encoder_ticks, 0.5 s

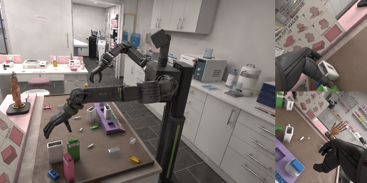R joints 131 46 -123 120 83 -51 55, 498 -124 1066, 0 0 -100, 93 37 0, 36, tips 12 15 105, 18 63 106, 4 63 106, -11 64 103, -23 65 92. L joints 111 55 -123 80 78 -49 48, 634 389 985, -1 0 -100, -97 -26 1, 79, tips 13 7 104, 18 -84 106, 3 -86 105, -10 -86 102, -24 -86 87. Torso joints 704. Base. Camera 444 1053 1452, -21 -91 -35, -98 18 10
3535,2570,649,3408,2991,1471,2673,36,12,15,105,18,63,106,4,63,106,-11,64,103,-23,65,92,3314,2677,650,2964,2931,1489,2590,79,13,7,104,18,-84,106,3,-86,105,-10,-86,102,-24,-86,87,704,0,0,2048

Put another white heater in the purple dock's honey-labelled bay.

3479,2569,686,3314,3108,1525,2400,36,12,15,105,18,64,106,4,63,106,-11,64,103,-23,65,92,3268,2660,657,2885,2944,1525,2562,79,13,7,104,18,-85,106,3,-86,105,-11,-87,102,-24,-86,87,704,0,0,2048
